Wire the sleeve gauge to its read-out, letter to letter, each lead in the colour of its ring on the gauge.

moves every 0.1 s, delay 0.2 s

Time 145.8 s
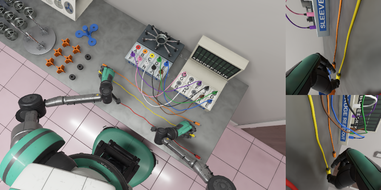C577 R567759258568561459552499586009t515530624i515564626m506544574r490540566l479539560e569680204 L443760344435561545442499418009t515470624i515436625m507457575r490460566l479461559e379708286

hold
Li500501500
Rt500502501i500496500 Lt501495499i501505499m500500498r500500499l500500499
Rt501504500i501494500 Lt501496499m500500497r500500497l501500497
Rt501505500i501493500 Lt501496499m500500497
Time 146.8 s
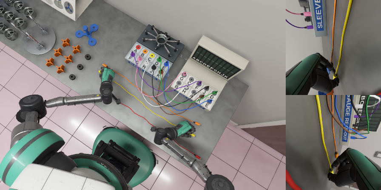C577 R567761258568561460552499586002t515534625i515560627m506544574r490540566l479539560e569681205 L442762344435561546442499418002t515466623i516440624m507457570r490460561l479461556e379709285

Rt502512496i503485495l501500497 Li501507498m500500497l500499498
Rm500500497r500500497 Lt501493498m500500497r500499498l500500498
Rt501512496i502485495m500500497r500500497l501501498 Lm500500497r500499498l500499498
Rm500500497l500500498 Lm500499498
Rm500500497r500500497l500500498 Lm500499498l500499499
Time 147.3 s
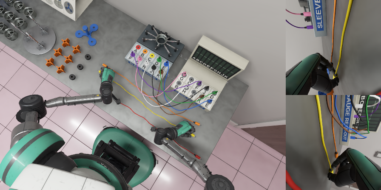C577 R567761258568561460552499586001t515535624i516559626m506544571r490540563l479539556e569681205 L442762344435561545442499418001t515465623i516440624m507457565r490459558l479460553e379709285

R499499498500500501500m500500497r500500497l500500498 L500498499r499499499l500499499
R497489496503502502500 L499487497498500497500
R494476493506504503500m500500497r500501497l500501498 L497475493496499494500t501494499i501506499m500499500r499499499e485485504
R486468484511507505500t501509498i502489497m500500497l500501498 L491467482494499490500t501495499i501504499r500499499e475477503
R476468474514509507500t501508498i502491497 L486466471493499487500t500499500i500501500r500499500l500500501
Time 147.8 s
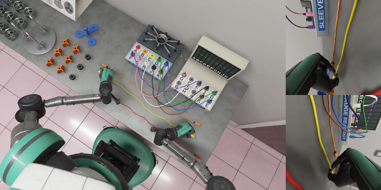C577 R566757257565565461554497584001t515534624i516558626m507544566r490540559l479540553e570679202 L442757343437565543442499418002t515465623i516440624m507455563r490458556l478458551e377706286

R471470468515510508500t501509497i502489496r500502499l500501499 L483466465492499486500t500498499i500503499m500501502r500500501l500501501
R472469469515510507500t502512496m500501499e506495477 L485465467492498485500t500497499i500504499
R482464482515511507500t502513496i502488496m500501499e505491481 L494461480491498485500t500495498i501506498m500500501
R493458499516511507500t502514496i502487496r499501499e505486484 L505458495491498486500t500494498i501507498m499499499l501500500
R503461519515511508500t502513496m500500499 L520461510491498486500t500493498i501507498r500499499
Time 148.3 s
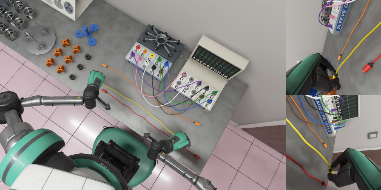C577 R553741244550581471568483572002t515534624i516558626m507545564r490542557l478541551e574676190 L436740328455583532444502417002t516465623i516440625m507456564r490458557l478459552e360688285

R508468534515510508500i502486495 L531468519491498485500t500496499i500503499
R511475544515510507500t501509498i501489497 L538476523491499485500t500499500i500501500m500500501r500500501
R511480547516510507500t501506499i500492498m500500501r500500501 L540481525491499485500m500501502l500500501
R511484547516510507500t501507498m500499502l501500501e498497518 L540485525491499485500t500498500r500501502
R511487547516509507500t501509497i501491497e497497519 L541487525492498485500t501496499i501504499
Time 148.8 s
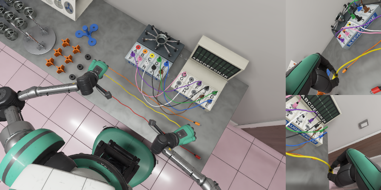C577 R555726259536592485581477554002t515534625i516558627m507545563r490543556l478541551e575672189 L450726335475595519447503415003t515466623i516440625m506455564r490457557l478459552e364688289

R511488548516509507500t502511497i502490497e496500519 L541490524492498485500t501495499i501505499r500500499
R511491548516510508500t502512496i502489496m500500499e494503520 L542491524492499485500t501495498i501506498m500499499l500500499
R511494548516510508500t502513496i502488496r500500499l500500499e493505521 L542495525492499485500t501494498i501507498r500499498
R511496548517510507500t502514496i502486495m500501498e492506522 L542497525492498485500t501493498i501508497m500499498
R511499549517509507500t501513496e490507523 L542501525492498485500
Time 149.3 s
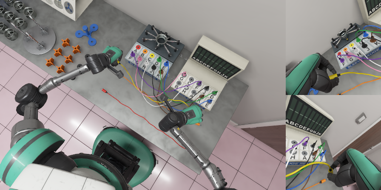C577 R560721284522597506592477532002t515534624i516558626m507544564r490543557l479541552e573671199 L473721347501600503450503413001t516465623i516441625m506455564r490458557l478459552e382699295

R511502549516509507500r500501499e488508524 L542503525492498485500t501492498i501508498l501499499
R511505548516510507500e486510525 L542506525493498485500
R511509547517510507500e485512525 L541510525493498484500
R511515546517510507500e483514524 L539517525492498484500t501491497i501509497
R510521543516510507500e481516523 L536523523492498485500
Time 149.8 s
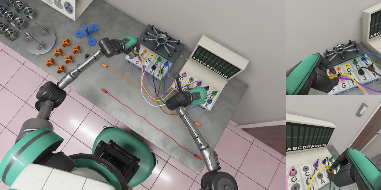C577 R565721310512594530598484510002t515534624i516558626m507545563r490543556l478541551e567675212 L496722359526596488453502412001t515464623i516441625m506455563r490457556l478458551e401702299

R508528536516510506500e480519519 L530529519492498485500
R506533527517509506500e483520513 L522534515493497485500
R503532515517509507500 L512533510492497485500
R501528506515509507500 L504529505493498486500
R500517501510506504500t501511497 L500518502496498491500
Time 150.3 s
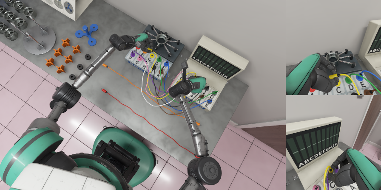C577 R570733330508584554599497490002t515534624i516558626m507545563r490543556l478541551e558683223 L512734368551583476456500410001t515464623i516441625m506455563r490457556l478458551e418704298

R500507499t501507498i502490497 L499508501
Rt501506498i502491497m500499502r500499501l500500501
Rm500499503r500499502l500500502 L499501499500500500500t501495499i501506498
R500500500l501499502 Lt501498500i500503499m500500501l500501501
Rm500500502r500499502 Lm500501502r500501501l500501502
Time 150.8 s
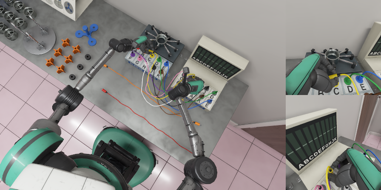C577 R570739331508577563598504483003t515533625i517557626m507545564r490543557l478541551e556688222 L513740369560575472458500409001t515464623i516441625m506455563r490457556l478458551e420706295

Lm500501503r500501502
R500500500 Lt501496499r500501502l501501502
R501503499499501501500
R502507499499501502500
R501508499499501502500
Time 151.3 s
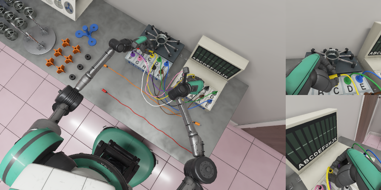C577 R570739331508578563598504482003t514532625i517557626m507544566r490541559l479540553e556688222 L513740369560575472458500409001t515465624i516441625m506456566r490458559l479460553e420707295

R500507500
R500506500
R500506500
R499505500
R499505499t501509498l500500501
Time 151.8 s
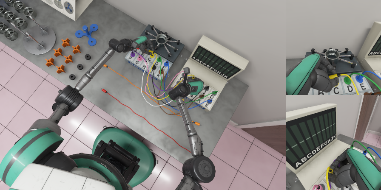C577 R570743331507578562598506481003t515532625i517557626m507544566r490541559l479540553e555690223 L513740369560575472458500409001t515465624i516441625m506456566r490458559l479460553e420707295

Rt501510498i501491497
Rt501511498i501490497m500500499r500501499l500501499
Rt501512497i501488496m500500498r500501498
Rt501513496i502487496m500500497l500501498
Rt501514496i502486495r500501498
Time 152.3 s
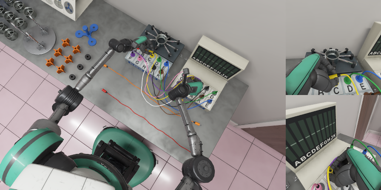C577 R570744330507578562598506482003t515533625i517557626m507544566r490542559l478541553e554690223 L513740369560575472458500409001t515465624i516441625m506456566r490458559l479460553e420707295

Rm500501498
Rl500500499
Ri502486495
hold
L500495500500500501500
L499482499501500502500
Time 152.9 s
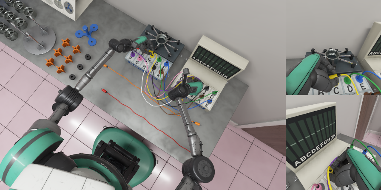C577 R570744330507578562598506482003t515533625i516556626m507545563r490543556l478541551e554690223 L513740369560575472458500409001t515465624i516441625m506456566r490458559l479460553e420707295

L494467497502501504500
L485457492504502507500
L476454486504502508500t502495499i500504499m500500501r500500501
L467460479504502509500t503494498i501505498r499500500
L460470475504502509500t502493498i501507498m500500499r500499499l500499499e457496501
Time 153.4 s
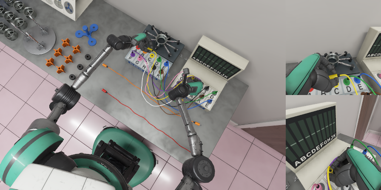C577 R570744331507578562598506482003t515533625i516556626m507545563r490543556l478541551e554690223 L510729367555579474457501410001t515465624i516441625m506456566r490458559l479460553e415705297

L454481472505503509500t501492498i501508498m500499498r500499498
L452491471504503509500t501491497i501509497r500499498l500499498
L452501471504503509500m500499498r500499498
L452509471504503509500t501491497
L454518471504503509500t501490497i501509497
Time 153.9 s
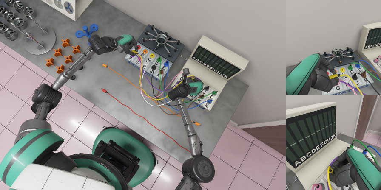C577 R570744330507578562598506482003t515533625i516556626m507545563r490543556l478541551e555690222 L489716355541589480454502411001t516464624i516441625m506455564r490457557l478459552e394704296

L456526473504502509500m500500499
L460533476504502509500
L465539479504502509500
L471545482504503509500t501491497l500500499
L477549485504503510500t501495499i501505499
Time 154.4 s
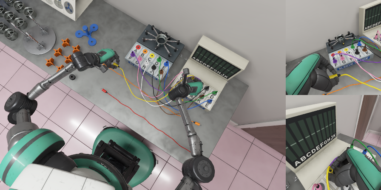C577 R570744330507578562598506482003t515533625i516556626m507545563r490543556l478541551e555690222 L466725341527595487450502413000t516463624i516442625m506455563r490457556l478459551e369700285

L485550489504502510500t500497499i500503499m500501501r500501501l500500501
L491546493504502509500m500501503r500501502
L496539496505502509500l501501502
L499530498505502508500t500496499m500500503r500501502l501501502
L501520499
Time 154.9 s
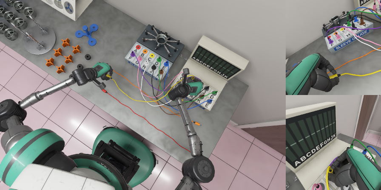C577 R570744330507578562598506482003t515533625i516556626m507545563r490543556l478541551e555690222 L455749334511599493447500415001t516464624i516441625m507456564r490458557l478459552e361700277

L501513500
L500508500i501504499
L500506500t500499500i500502500
L500504500t500502501i500498501m500500501r500500501
Lt500504501i500497501
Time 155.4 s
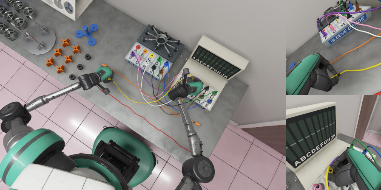C577 R570744330507578562598506482003t515533625i516556626m507545563r490543556l478541551e554690223 L454760334504600497445500416000t516462623i516443624m507456567r490459559l479460554e364704276

Lt500504500i500496500
Lt500504500i499496500
Lt500503500
L500500500
Lm500500502r500500502l500500502
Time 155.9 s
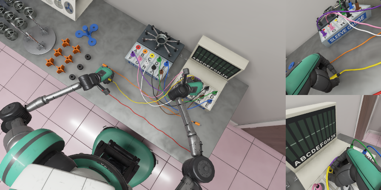C577 R570744330507578562598506482003t515533625i516556626m507545563r490543556l478541551e554690223 L454761334504600497445500416004t516466624i516439625m507456567r490459560l479460554e364704276

L500500500501500502500t500502500i500499500l500501504
L502500499505500508500t499502500m500500502l500501504
L503500498509500513500i500499500m500500502r500500502l501501503
L504499498511500516500l500500502
L504500498510500517500m499500502r500500502
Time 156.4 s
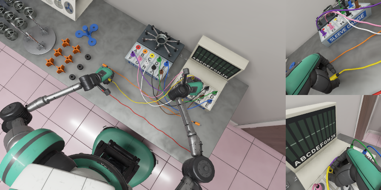C577 R570744330507578562598506482003t515533625i516556626m507545563r490543556l478541551e554690223 L454761334499600500445499416008t516469624i515437625m507456569r490459562l478461557e365705276

L504500498510500516500m499500502r500500502l500500501
L503500498511500516500m500500502
L503501498511500516500m500500502r500501501
L504501498511500517500r500501501
L503501498510500517500m500500502
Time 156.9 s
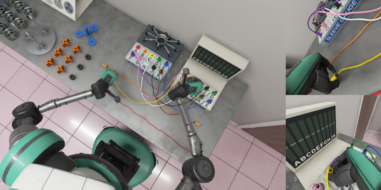C577 R570744330507578562598506482003t515533625i516556626m507545563r490543556l478541551e554690223 L455761334472594518445500416009t515470624i515436625m506456572r490459565l478461559e374712278

L503501498510500516500
L503502498510500516500
L503502498511500516500
L503502498511500516500
L502502498509500514500
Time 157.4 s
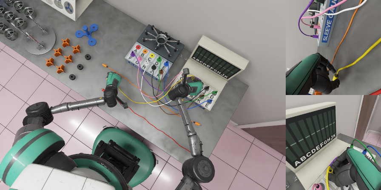C577 R570744330507578562598506482003t515533625i516556626m507545563r490543556l478541551e554690223 L455761333447577534445499416009t515470624i515436625m506456574r490460566l479461559e385717279

L502501499505500509500
hold
hold
hold
L497500501
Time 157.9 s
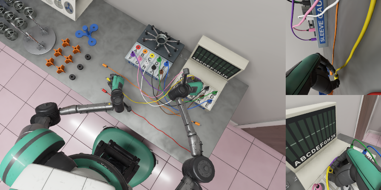C577 R570744330507578562598506482003t515533625i516556626m507545563r490543556l478541551e554690223 L456760333433561543445499416009t515470624i515436625m506456574r490460566l479461559e392719279

L495501502500500499500
L495502502
L498503501
Le500498503
hold
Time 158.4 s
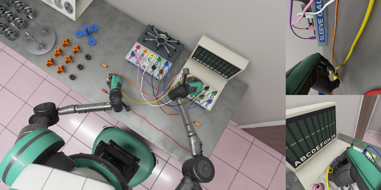C577 R570744330507578562598506482003t515533625i516556626m507545563r490543556l478541551e554690223 L454761334434561543445500416009t515470624i515436625m506456574r490460566l479461559e390719279

hold
Lt500498500i500502500
Lt500496500i500504500
Li500504500
Lt500496500i500505500
Lt500496500i501505500
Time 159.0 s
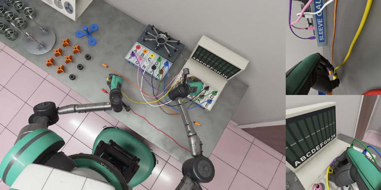C577 R570744330507578562598506482003t515533625i516556626m507545563r490543556l478541551e554690223 L454761333434561543445500416004t515467624i515439625m506456574r490460566l479461559e390718280

Lt500499499i500502499
Lt501495498i501505498m500500498r500500499l500500499
Lt501490496i501509496m500500497r500500497l501500497
Lt501489497i502510497
Lm500500497r500500497
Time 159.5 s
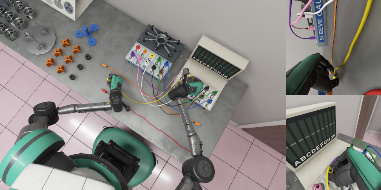C577 R570744330507578562598506482003t515533625i516556626m507545563r490543556l478541551e554690223 L454761333434561543445500416003t515466624i516441625m506456574r490460565l479461559e390718280

Lm500500497r500500497l501500498
Lm500500497l500500498
Lm500500497r499500497l500500498
L500498500m500500497r499500497l500500498
L500487501498500497500
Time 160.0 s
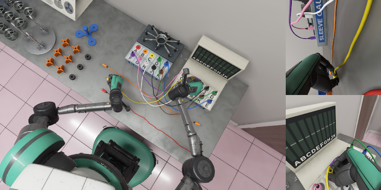C577 R570744330507578562598506482003t515533625i516556626m507545563r490543556l478541551e554690223 L454761333434561543445500416002t515465624i516441625m506456569r491460561l479461555e390718280

L501473502496500493500m500500497r500499498l500499498
L503460503494499488500
L505453505492499485500
L509450508490499483500m500499497r500499499l500499499
L513451510490499483500
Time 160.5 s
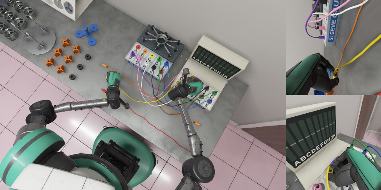C577 R570744330507578562598506482003t515533625i516556626m507545563r490543556l478541551e555690223 L455750334442572539446501416002t515465624i516441625m507456565r490459558l479460552e387716281

L518454513490498482500e512494513
L521458515490498483500t502491497r500499499l500499499
L525462518490499483500
L529466520490499483500
L533471522491499482500
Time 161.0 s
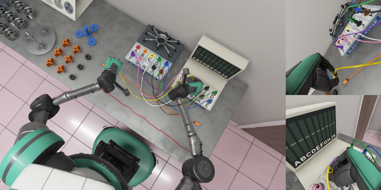C577 R570744330507578562598506482003t515533625i516556626m507545563r490543556l478541551e554690223 L466725341469593521449502414002t516465624i516441625m507455562r490458556l478458551e393713288

L536476524491499482500
L537483525491499482500
L539489526491498482500
L540497526491498483500
L540503526491499483500
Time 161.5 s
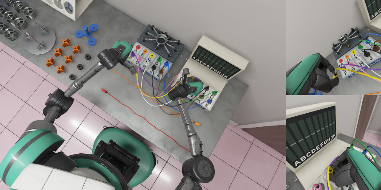C577 R570744330507578562598506482003t515533625i516556626m507545563r490543556l478541551e554690223 L483715351496600506451503413002t516465624i516441625m507455562r490458556l478458551e407711293

L538512526491499482500
L536519525491498482500
L533528523491498482500
L529534520491498482500
L520540515491498482500
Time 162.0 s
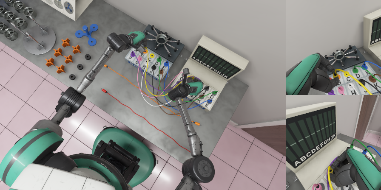C577 R570744330507578562598506481003t515533625i516556626m507545563r490543556l478541551e554690223 L504719363526596488454502411002t516465624i516441625m507455562r490458556l478458551e423708294

L513541511491498482500e501505495
L505538507491498483500e494506497
L500530505492498484500e494506496
L498520502495498489500e497506496
hold
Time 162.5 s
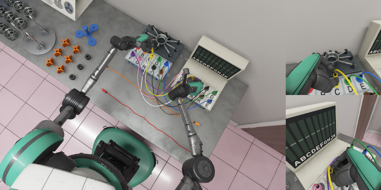C577 R570744330507578562598506482003t515533625i516556626m507545563r490543556l478541551e554690223 L513737369554580474457500410002t516465624i516441625m507455562r490458556l478458551e427708292

hold
hold
hold
hold
hold
hold
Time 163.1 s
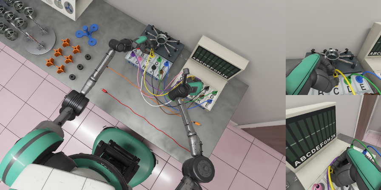C577 R570744330507578562598506482003t515533625i516556626m507545563r490543556l478541551e554690223 L513740369560575473458501409002t516465624i516441625m507455562r490458556l478458551e426710291

hold
L501503499502500504500
L502505499504500507500
L503506498505501509500
L503506498505501509500
L502506498503500506500
L501506499
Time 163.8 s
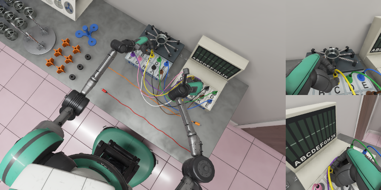C577 R570744330507578562598506482003t515533625i516556626m507545563r490543556l478541551e554690223 L514742369552582476457501410002t516465624i516441625m507455562r490458556l478458551e427709291

L500506500
L500505500
L500505500
L500506500
hold
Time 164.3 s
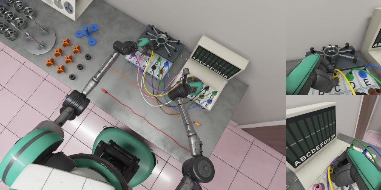C577 R570744330507578562598506482003t515533625i516556626m507545563r490543556l478541551e554690223 L514745368549584478457501410002t516465624i516441625m507455562r490458556l478458551e427710291

hold
hold
R500503501t502522492i503479491m500499501 L500504499t501484495i502517493m500501501l501500501
R500504502t503530487i505471485 L500506499t502476490i504525488
R500507501t503531487i504470485 L499509499t503475490i505525488
